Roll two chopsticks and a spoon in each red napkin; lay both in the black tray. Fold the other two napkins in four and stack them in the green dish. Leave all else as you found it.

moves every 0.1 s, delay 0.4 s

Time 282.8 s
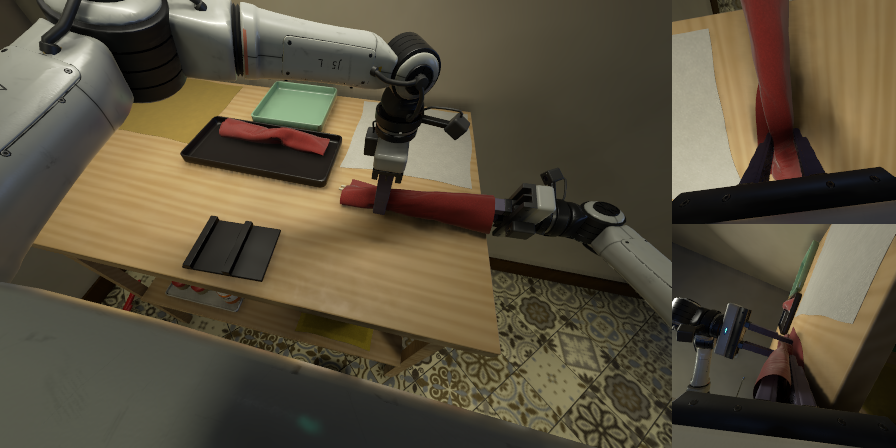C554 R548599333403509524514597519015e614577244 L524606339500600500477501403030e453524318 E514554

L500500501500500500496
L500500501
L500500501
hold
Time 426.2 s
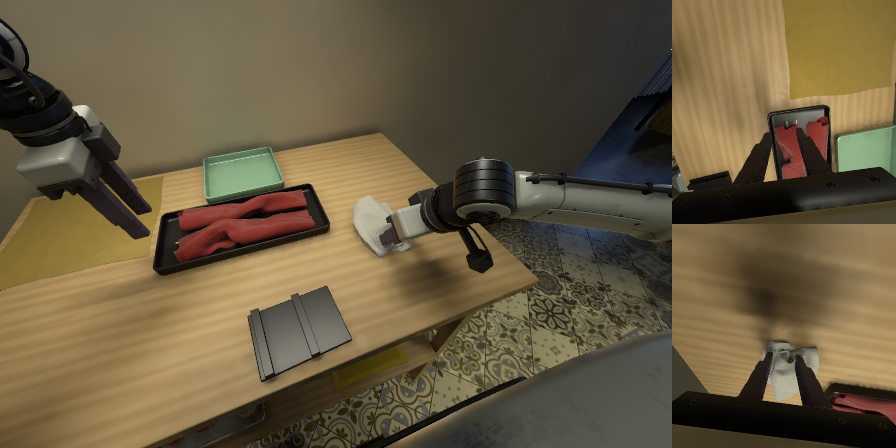C546 R531607344482585549407500464041e617551295 L417581329501599511464490593045e386520252 E480546

hold
hold
hold
R500493500
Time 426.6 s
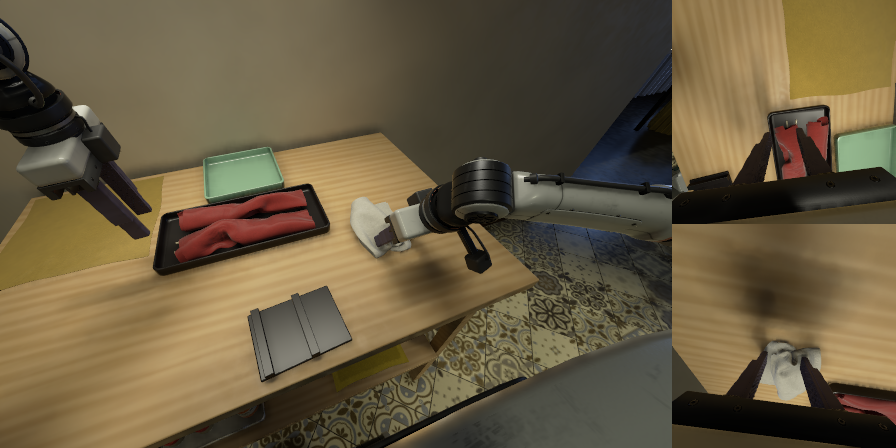C546 R531607344482585549407500464060e617552296 L417581329501599511464490593045e386520252 E480546

R500486501500499500497
R500481503499496498500
R500480505498493496496
R500484508497488494500
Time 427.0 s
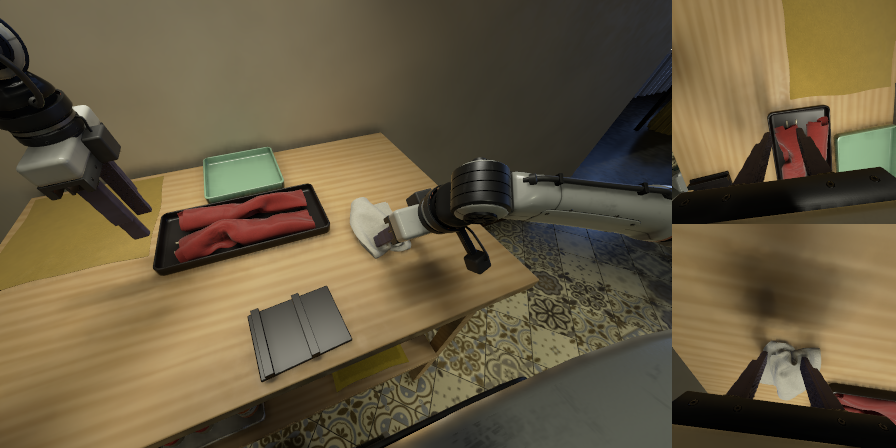C546 R530606343481585548407500464060e617552296 L417581329501599511464490593045e386520252 E480546

R500488510496485493500
R500491511495484492500
R500492511495484491495
R500491511496484491500
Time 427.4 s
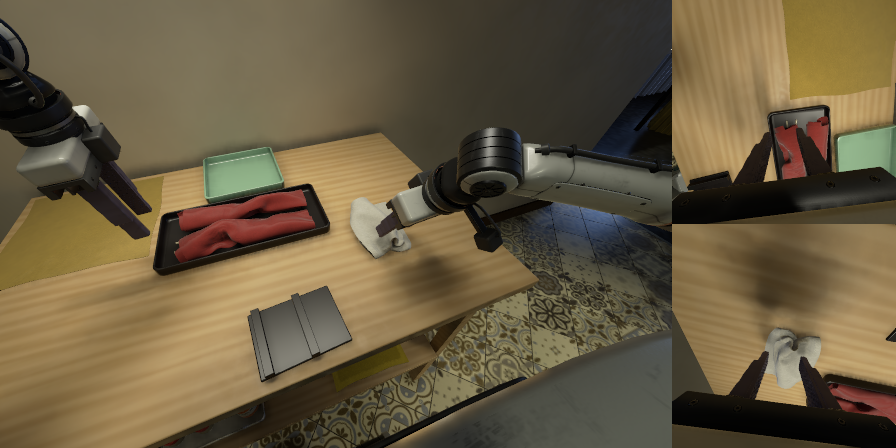C546 R530599345481587545410503457056e616550297 L417581329501599511464490593045e386520252 E480546

R500491510496484492500
R501492510496484492500
R501492511496484492495
R501491511496484491500
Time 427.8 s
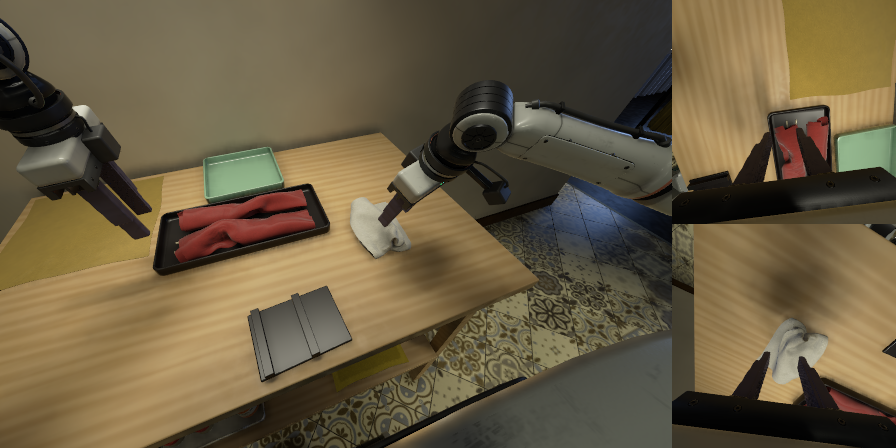C546 R530594350483593533426510434051e611548303 L417581329501599511464490593045e386520252 E480546

R501492511496484491500
R500494510496484493500
R500496510497483494500
R499497509497482495500
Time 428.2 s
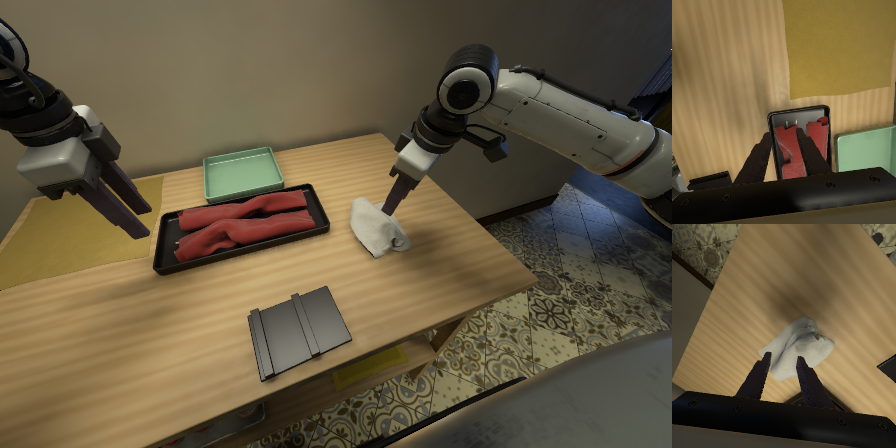C546 R531590355488597523446513417046e604547309 L417581329501599511464490593045e386520252 E480546

R499499509497482496497
R499500509497483497500
R499500509497482497496
R499501509497482497500
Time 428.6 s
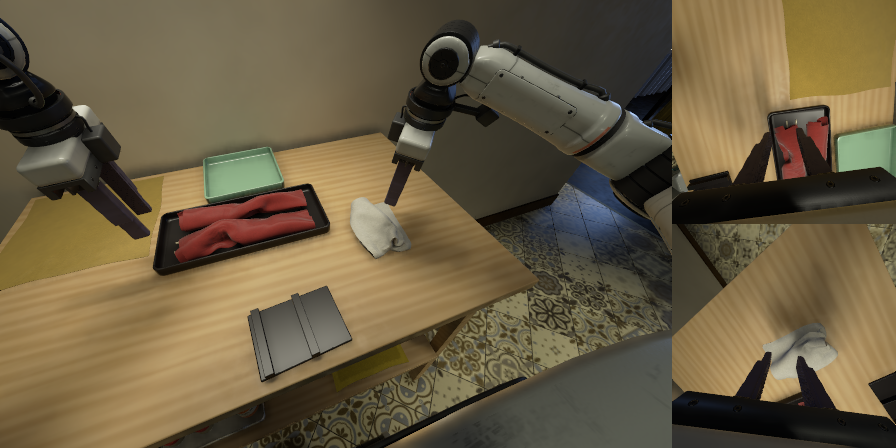C546 R531588359493599515470512405046e597545313 L417581329501599511464490593045e386520252 E480546

R498501509497482497500
R499500509497482497500
R499500508498482497500
R499500508498483497500
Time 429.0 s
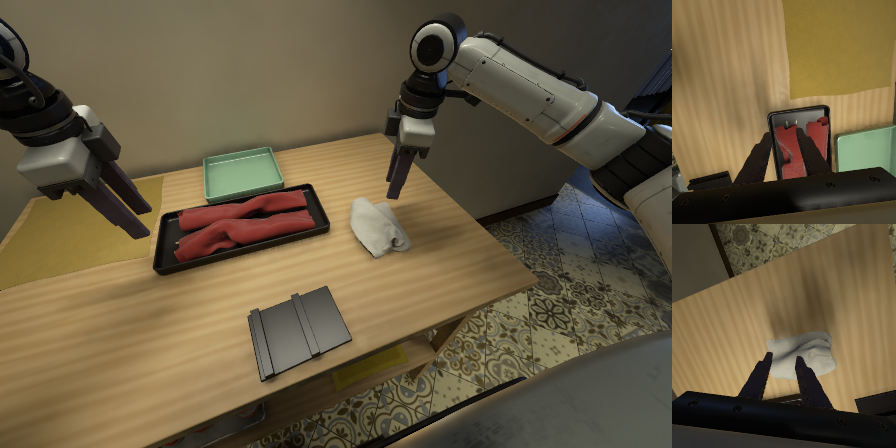C546 R530588363494600508497507400042e592544316 L417581329501599511464490593045e386520252 E480546

R499500508498484497500
R499500506498488498500
R500500504499493499500
R501500502500497499500
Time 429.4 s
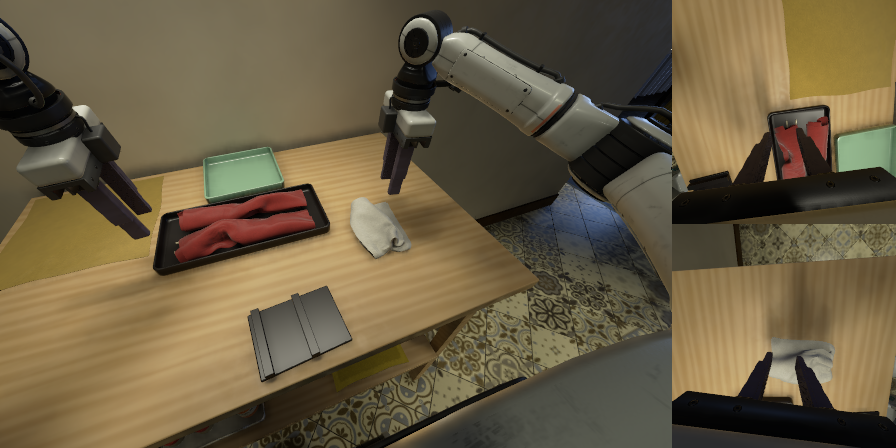C546 R530588367497600502524502403042e586543319 L417581329501599511464490593045e386520252 E480546

hold
hold
R499500500500502500500
R499501500500505500500
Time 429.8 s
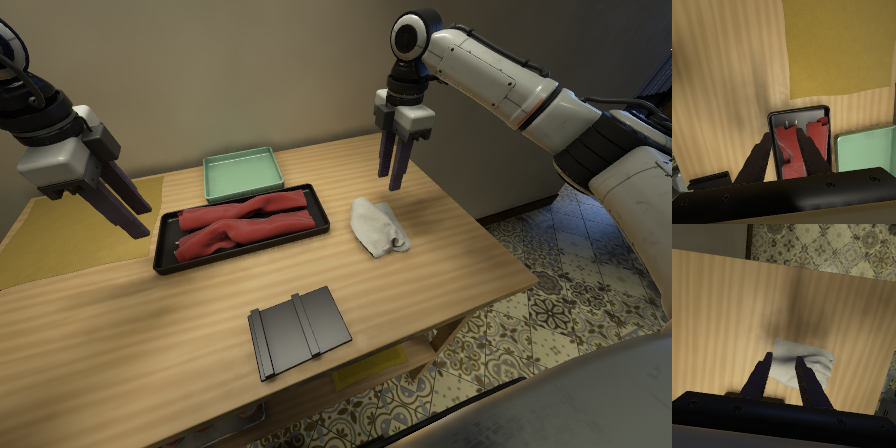C546 R530588369500600500536500407042e583542320 L417581329501599511464490593045e386520252 E480546

R499502501500509500500
R500503501500513500500e501497500
R500503502500515500500
R499503502500516500500
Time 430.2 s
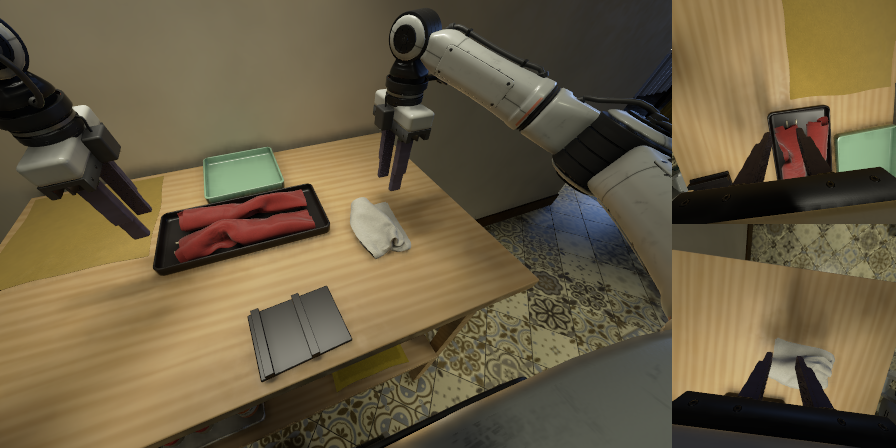C546 R529588369500600500533500406042e583542320 L417581329501599511464490593045e386520252 E480546

R499503501500516500500
R499503501500516500500
R499503501500516500500
R499503501500516500500
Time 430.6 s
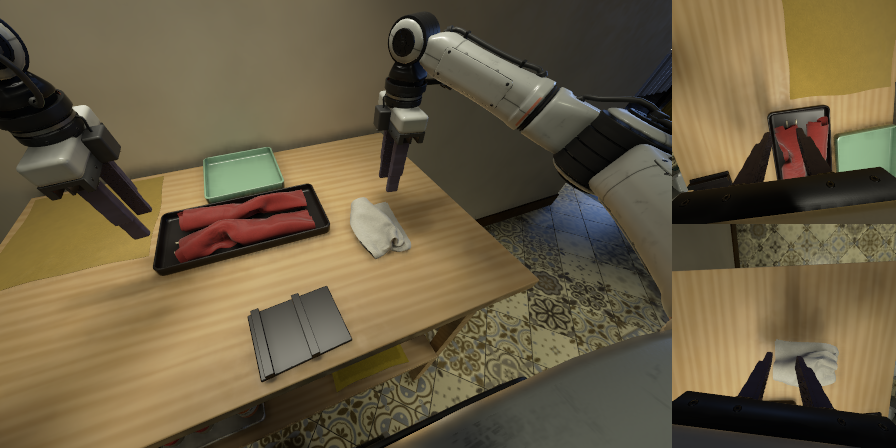C546 R529590369500600500512500401042e582542320 L417581329501599511464490593045e386520252 E480546

R499503502500515500500
R499504502500515500497
R499504501500516500500
R500503501500516500500
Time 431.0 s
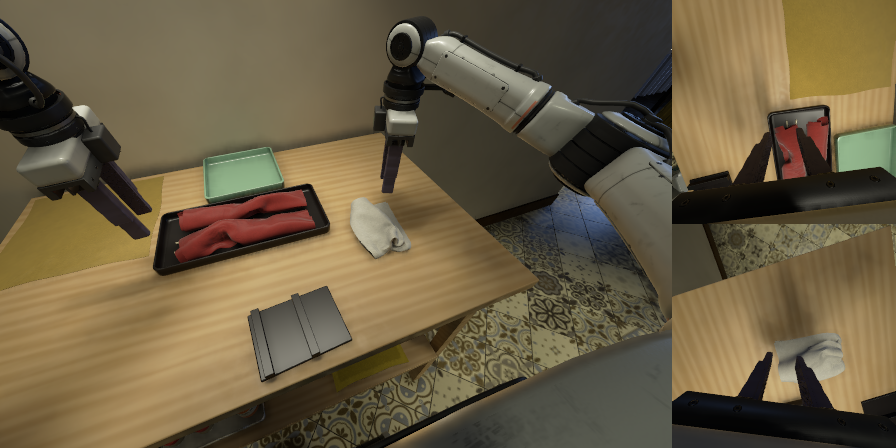C546 R529591370500600500487500401042e582543320 L417581329501599511464490593045e386520252 E480546

R500503501500516500500
R499503502500516500500
R499503502500515500500
R499503501500515500500
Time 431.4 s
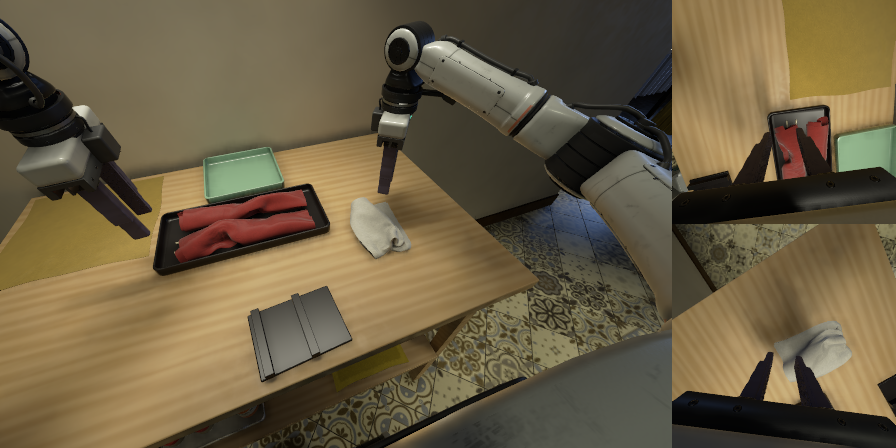C546 R528593370500600500464500407039e581544320 L417581329501599511464490593045e386520252 E480546

R499503501500516500500
R499503501500516500500
R499504501500516500500
R499504502500515500500
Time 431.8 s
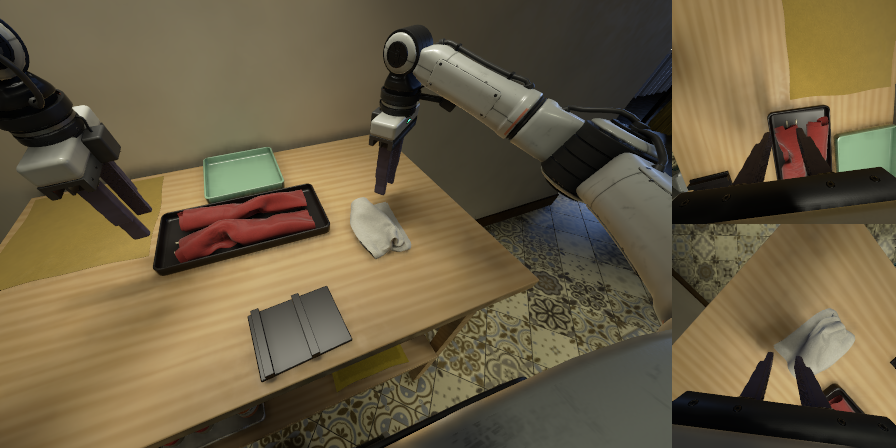C546 R528594371500600500443500418039e581545320 L417581329501599511464490593045e386520252 E480546

R499506502500515500500
R499509502500516500500
R499513501500516500500
R499515501500515500500e500504500
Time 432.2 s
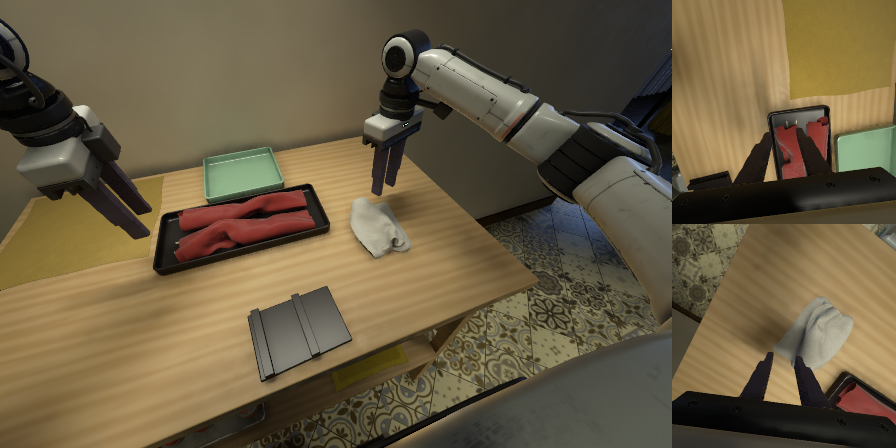C546 R528595372500600500425500434039e580546320 L417581329501599511464490593045e386520252 E480546

R499517502500514500500
R500518502500512500500
R499516500500507500500
R500512500
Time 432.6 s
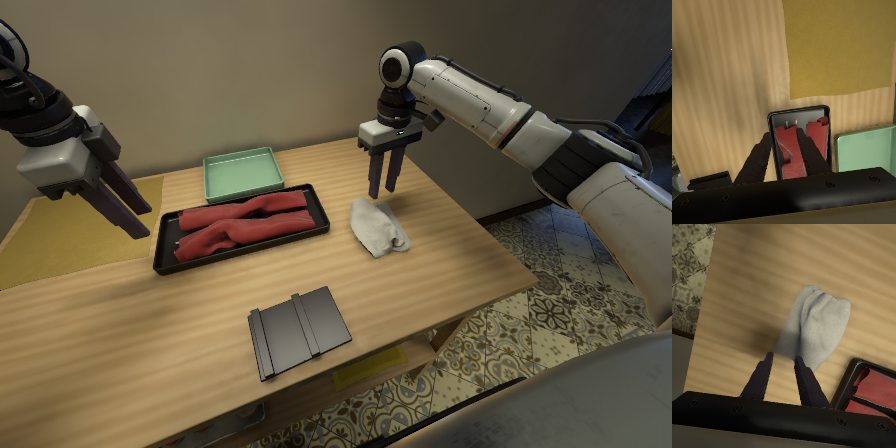C546 R527600372500600500413500451039e579548320 L417581329501599511464490593045e386520252 E480546

R500507500500500500500
hold
hold
hold
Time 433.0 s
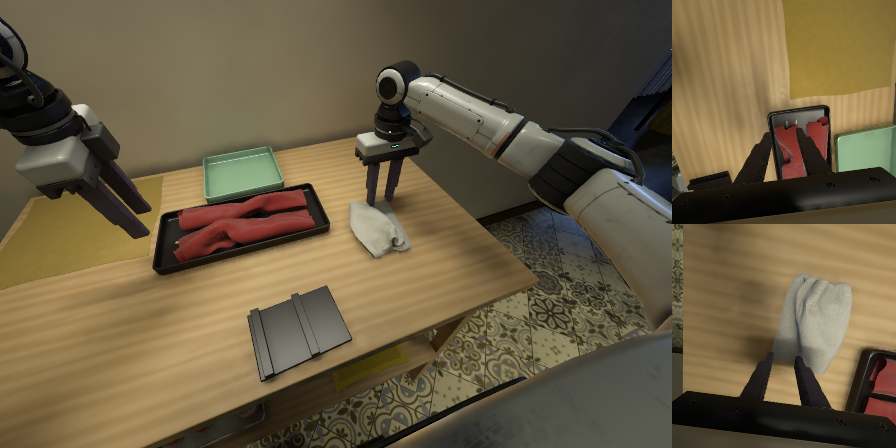C546 R527607373500600500407500464039e579551320 L417580329501599511464490593045e387520252 E480546

R500500500
R500501501
R500502501
R500502500
hold
R500501500
R500501500500500500497
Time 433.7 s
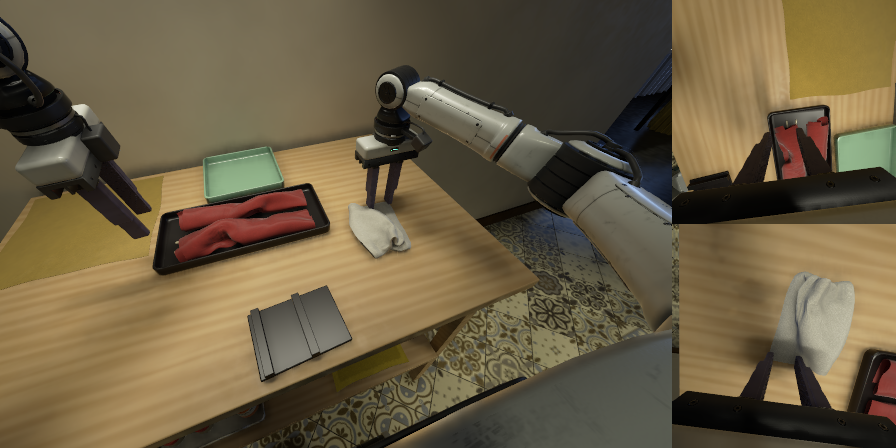C546 R527608373500600500407500464039e579551320 L417580329501599511464490593045e387520252 E480546

R500500500500500500496
R500500500500500500509
hold
hold
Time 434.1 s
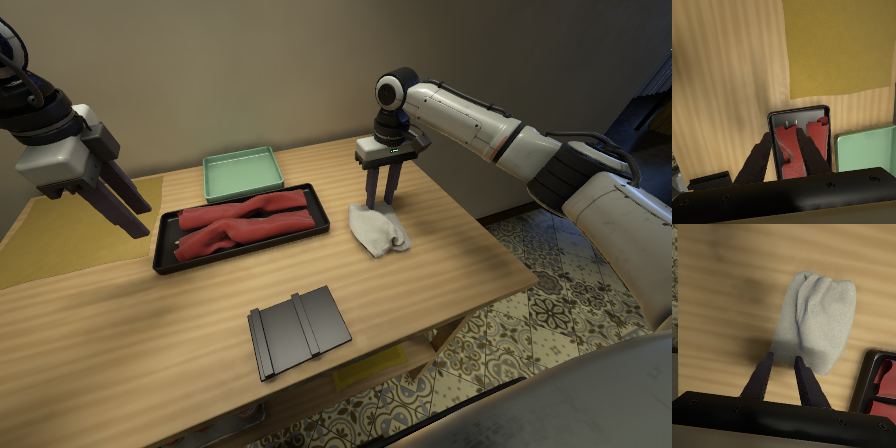C546 R527609373500600500407500464039e579552320 L417580329501599511464490593045e387520252 E480546

hold
hold
hold
hold
R500502500
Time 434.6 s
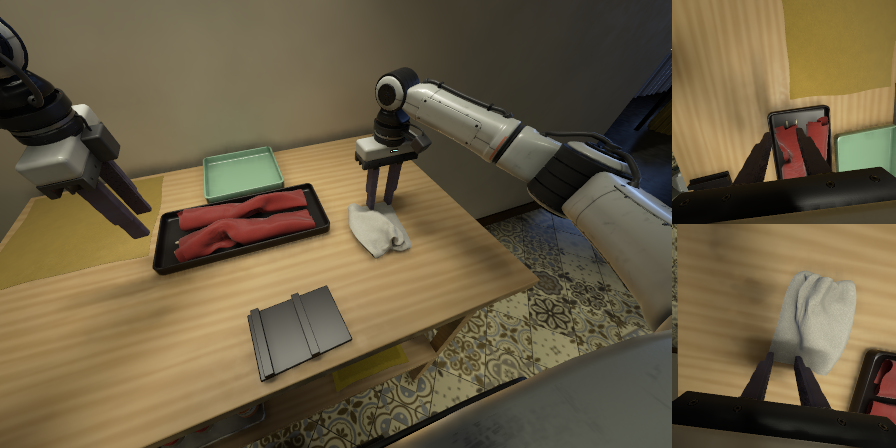C546 R527609373500600500407500464038e579552320 L417580329501599511464490593045e387520252 E480546

R500503500
R500504500
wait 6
R501504500500501500494
hold
R502504500500500499490
R502504501
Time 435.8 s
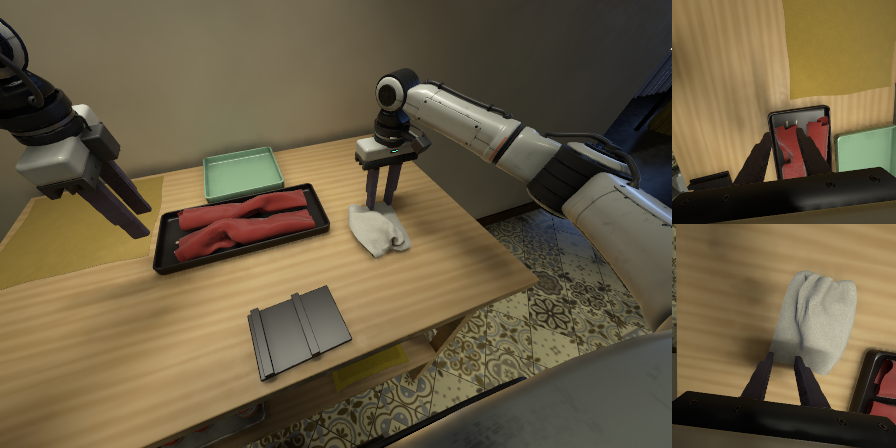C545 R527609373500600500407500464038e579552320 L417580329501599512464490593045e386520252 E480546

R503503501500500499490
R504503501500500499494
R504504501500500499490
R503503501
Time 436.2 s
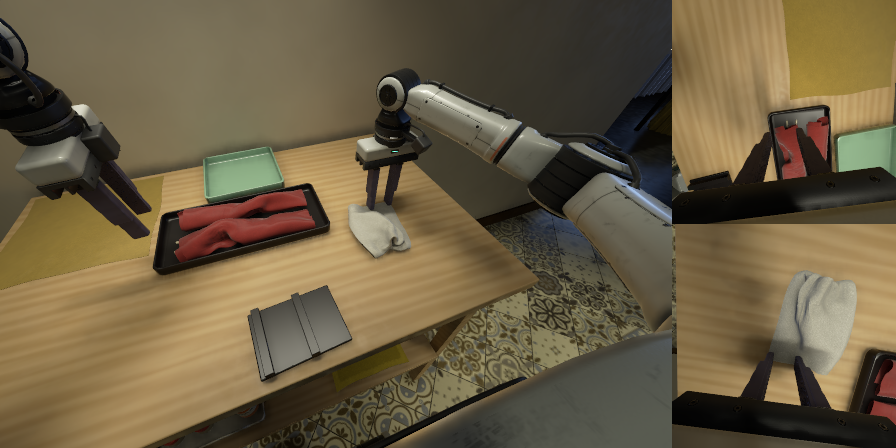C545 R527609373499600500407499464029e580552320 L417580329501599512464490593045e387520252 E480546

R503503501500500500493
R504504501
R504504501500500499496
hold
